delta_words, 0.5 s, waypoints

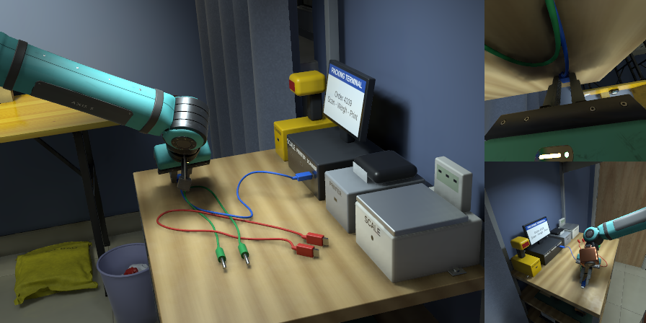R -184 502 1223, -21 74 64, -95 0 -32, 18. Camera 1338, -3 37 93, 100 9 0

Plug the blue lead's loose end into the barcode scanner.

R up 16 close 10
